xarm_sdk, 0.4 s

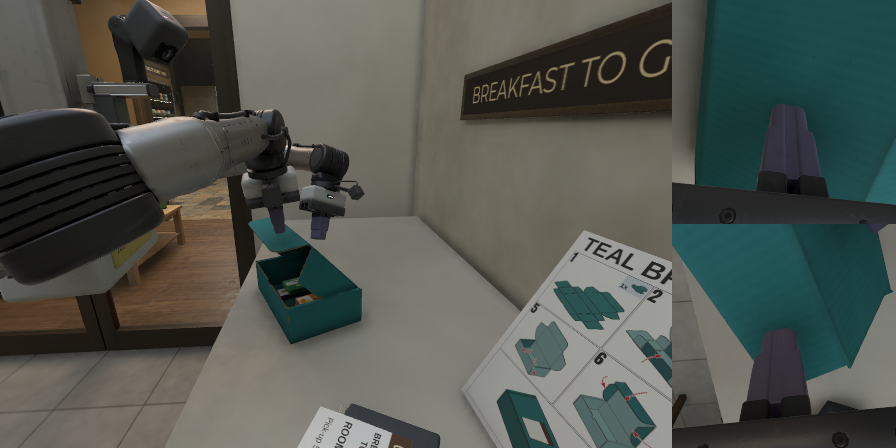R 428 -180 230, 11 17 -98, 99 0 12, 0. L 515 -97 171, -23 -37 -90, -88 -31 35, 0. Base. Camera 428 -761 408, 18 94 -30, 98 -20 -2
right.set_servo_cartesian([427.7, -179.8, 229.7, 173.2, -9.7, 91.4])
right.set_gripper_position(0)
left.set_servo_cartesian([515.3, -96.6, 171.4, 158.6, -14.8, -64.9])
left.set_gripper_position(0)
base.move(0.0, 0.0, 0.0)

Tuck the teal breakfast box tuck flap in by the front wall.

right.set_servo_cartesian([415.0, -136.7, 219.9, 166.7, -1.5, 104.4])
left.set_servo_cartesian([518.6, -106.7, 166.1, 159.3, -14.0, -68.4])
left.set_gripper_position(1)
base.move(0.0, -0.1, 0.0)
